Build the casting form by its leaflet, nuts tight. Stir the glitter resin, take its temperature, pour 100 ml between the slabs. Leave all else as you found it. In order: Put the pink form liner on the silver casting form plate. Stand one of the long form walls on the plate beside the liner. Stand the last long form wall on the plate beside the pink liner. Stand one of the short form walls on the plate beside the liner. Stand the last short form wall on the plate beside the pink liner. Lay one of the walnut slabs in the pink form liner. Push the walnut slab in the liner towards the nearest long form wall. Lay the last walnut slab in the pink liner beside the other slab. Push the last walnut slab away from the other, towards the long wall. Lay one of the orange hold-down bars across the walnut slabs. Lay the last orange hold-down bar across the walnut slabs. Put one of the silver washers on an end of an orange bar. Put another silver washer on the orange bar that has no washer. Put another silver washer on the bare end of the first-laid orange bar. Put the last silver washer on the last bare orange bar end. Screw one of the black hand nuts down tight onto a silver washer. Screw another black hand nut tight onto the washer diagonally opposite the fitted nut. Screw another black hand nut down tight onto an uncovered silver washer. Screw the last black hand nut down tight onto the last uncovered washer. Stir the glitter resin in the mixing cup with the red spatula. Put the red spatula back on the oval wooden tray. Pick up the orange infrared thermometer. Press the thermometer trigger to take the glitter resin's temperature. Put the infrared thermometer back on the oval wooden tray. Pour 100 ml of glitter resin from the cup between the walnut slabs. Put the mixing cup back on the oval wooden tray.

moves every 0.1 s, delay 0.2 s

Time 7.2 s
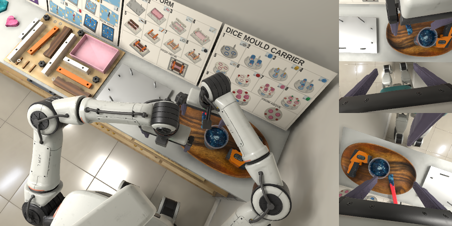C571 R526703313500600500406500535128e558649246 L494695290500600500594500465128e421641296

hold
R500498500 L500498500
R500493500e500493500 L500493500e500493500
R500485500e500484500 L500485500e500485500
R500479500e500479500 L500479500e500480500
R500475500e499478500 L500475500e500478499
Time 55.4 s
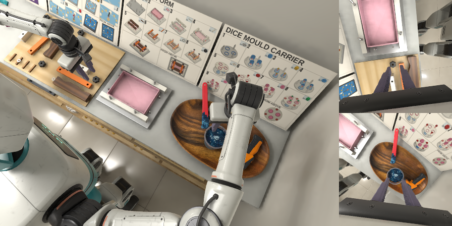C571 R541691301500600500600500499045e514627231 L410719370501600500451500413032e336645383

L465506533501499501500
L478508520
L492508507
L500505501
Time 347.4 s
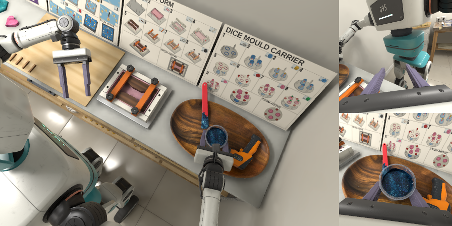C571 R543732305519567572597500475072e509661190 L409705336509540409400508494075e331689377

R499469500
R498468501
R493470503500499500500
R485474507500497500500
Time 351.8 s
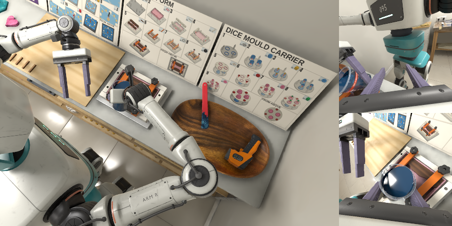C571 R446718341458585532591539515072e516648257 L409705336509540409400508494075e331689377

R499499498496500502500
R499499499496500502500
R499500499496500502500
R500500499496501502500
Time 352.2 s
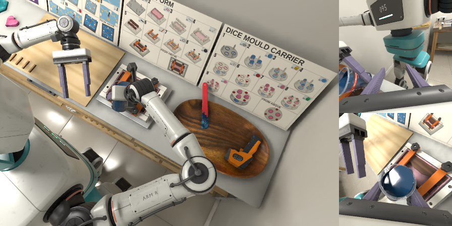C571 R445718340454585525589545511072e515650259 L409705336509540409400508494075e331689377

R500499498496500502500
R499499498497500502500
R499499499497500502500
R500499499496500502500
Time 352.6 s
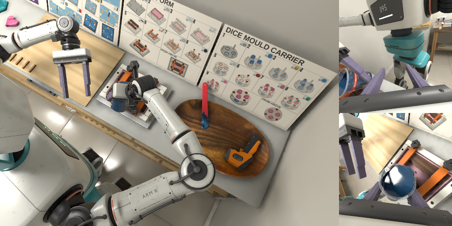C571 R445718339451585520587548508072e515651261 L409705336509540409400508494075e331689377

R500499499496500502500
R499500499497500502500
R500500499497500502500
R500500499497500502500
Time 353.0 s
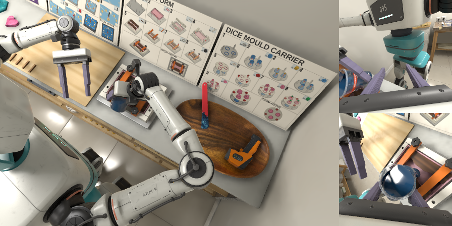C571 R445718339448584515586551506072e514652262 L409705336509540409400508494075e331689377

R500499499497500502500
R500499499497500502500
R499500499497500502500
R499500499497500501500
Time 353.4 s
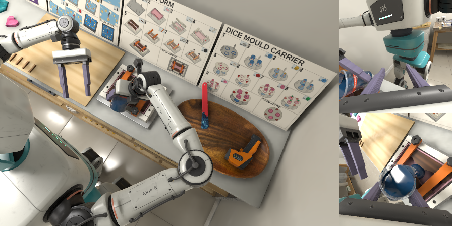C571 R445718339446583512584554503072e514653263 L409705336509540409400508494075e331689377

R500500500497500501500
R500499500497500502500
R500500499497500502500
R500500499498500501500
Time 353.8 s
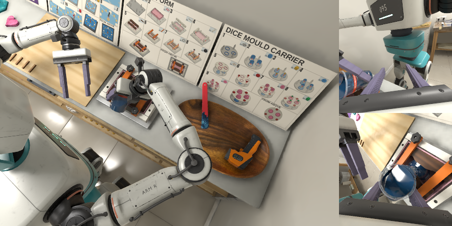C571 R444718338444582508583556501072e513654265 L408705336509540409400508494075e331689377

R500499500498500501500
R500499500498500501500
R500499500498500501500
R500500500
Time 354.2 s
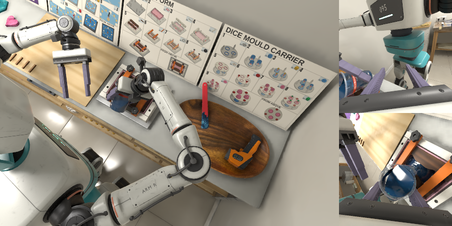C571 R444718338442581505581558499072e513655266 L408705336509540409400508494075e331689377

R500500499499500501500
hold
R500499500
hold
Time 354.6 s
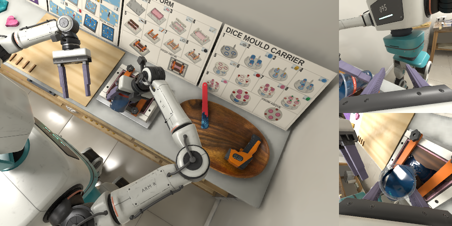C571 R444719338441580503580559497072e512656267 L408705336509540409400508494075e331689377

hold
hold
hold
hold
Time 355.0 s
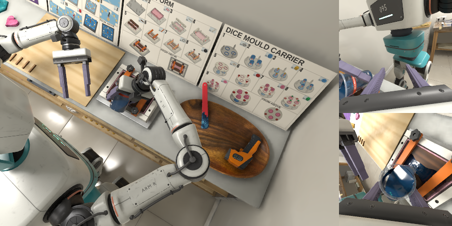C571 R444719338440580503580560497072e512656267 L408705336509540409400508494075e331689377

hold
hold
hold
hold
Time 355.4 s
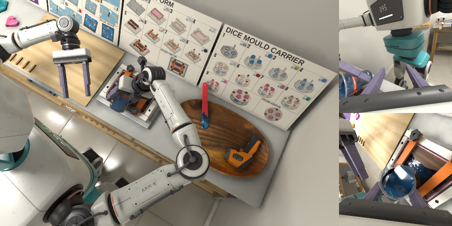C571 R444719338440580503580560497072e512656267 L408705336509540409400508494075e331689377

hold
hold
hold
hold
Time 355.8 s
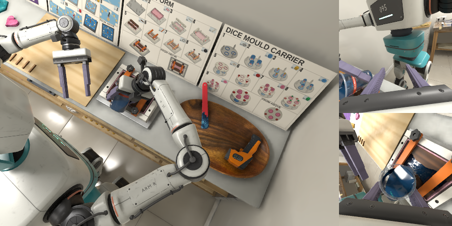C571 R444719338440580503580560497072e512656267 L408705336509540409400508494075e331689377

R500499500501500499500
R501499501506500496500e502491495
R502498502511500493500
R502498503514500492500
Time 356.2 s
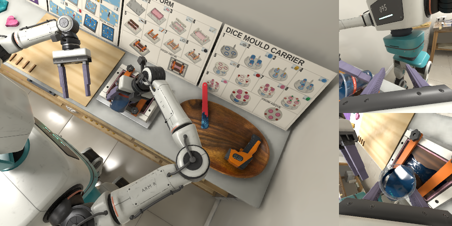C571 R444718338441581503580559498072e512656267 L409705336509540409400508494075e331689377

R502498503514500492500
R503498504513500492500
R503498505513500493500
R503498505514500493500
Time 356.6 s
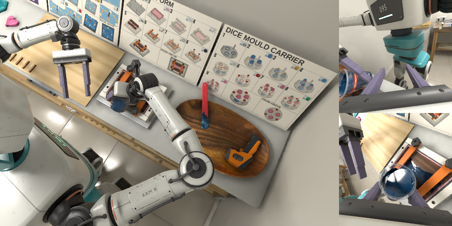C571 R445718339450585519587549508072e514651261 L408705336509540409400508494075e331689377

R504498505514500492500
R504497505514500492500
R503496506513500493500e500489493
R501497504507500496500
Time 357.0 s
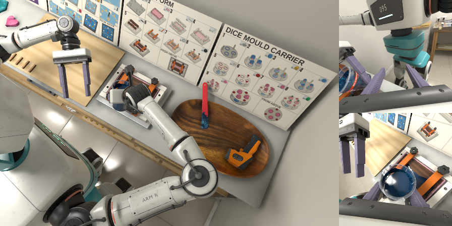C571 R447718341461584537592535517072e516647256 L409705336509540409400508494075e331689377

R501498501502500498500
hold
hold
R502496503506500497500
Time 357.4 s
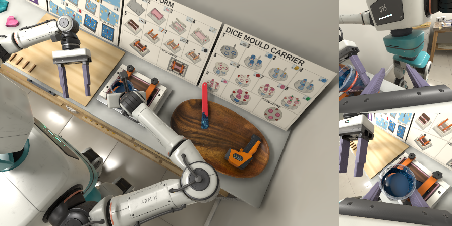C571 R447716343467582547594526521072e516644255 L408705336509540409400508494075e331689377

R504492506512500493500
R504490507514500492500
R504490507514500492500
R508490507514500492500
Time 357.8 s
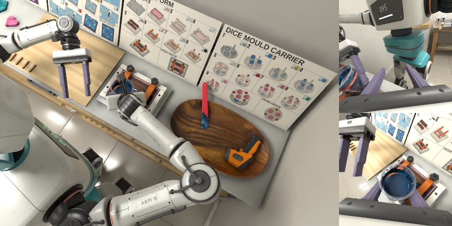C571 R448715344471579554595519523072e516643253 L409705336509540409400508494075e331689377

R513490504513501493500
R524493495508504495500e507507477
R534497487504506498500e508502464
R539499483501506499500e507500458
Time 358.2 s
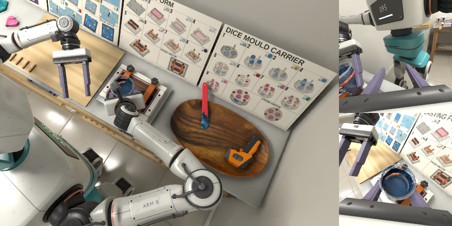C571 R452711347480569570597503524072e518646249 L408705336509540409400508494075e331689377

R540499482500506500500e504501457
R539499482500506500500e501501459
R539500481500506500500e498502460
R539500481499506500500
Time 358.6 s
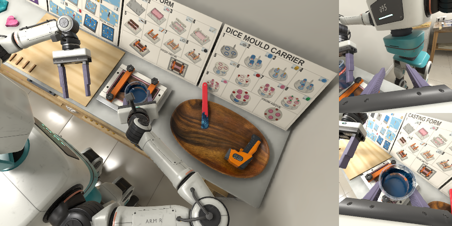C571 R468710340488567574599500515072e520647232 L409705336509540409400508494075e331689377

R539500482499506500500
R540500482500507499500
R540500482500507499500
R539499482500506500500
